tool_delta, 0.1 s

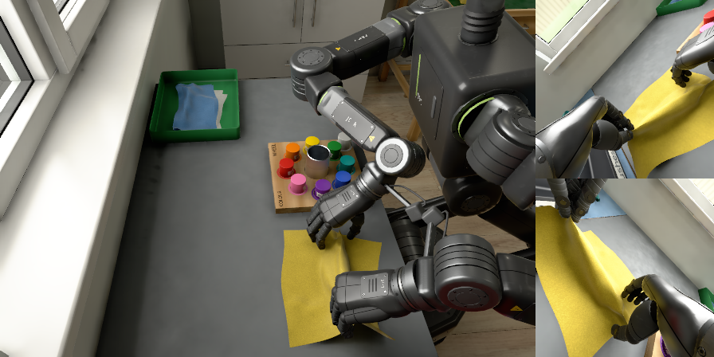R 147 668 438, 1 100 0, -96 1 -27, 52, tips 15 13 125, 21 81 126, 4 80 125, -13 81 122, -28 83 109. L 140 601 254, 0 100 0, 98 0 -19, 0, tips 16 -41 125, 24 -51 126, 4 -46 125, -13 -47 122, -28 -49 109. Base. Camera 687, 0 74 67, 100 0 0

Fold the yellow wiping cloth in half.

R501500500500500499501i500501500m500500500r500500500l500500501 L500500500t503471485i495518492m501508496r500501500l500500500 B500500500
